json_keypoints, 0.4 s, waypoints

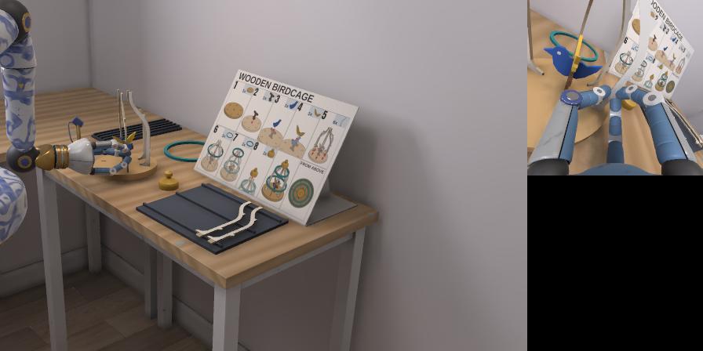R 550 196 869, 98 -19 -11, -18 -98 6, 5, tips 0 -15 146, 8 4 144, -6 5 146. Base. Camera -170 -1206 1478, 60 70 -38, 78 -63 6
{"arm": {"points": [433.0, 218.7, 882.4, 552.4, 208.4, 868.1, 547.8, 183.5, 869.5], "thumb": [0.0, -14.9, 145.8], "index": [8.3, 4.3, 143.8], "middle": [-6.5, 4.5, 146.0]}, "base": [0.0, 0.0, 0.000]}

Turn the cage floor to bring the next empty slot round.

{"arm": {"points": [455.6, 173.2, 882.3, 569.5, 216.4, 867.9, 577.5, 165.5, 870.7], "thumb": [0.0, 15.4, 125.6], "index": [-21.6, -12.5, 117.9], "middle": [26.7, -17.1, 112.5]}, "base": [-0.2, 0.0, 0.000]}
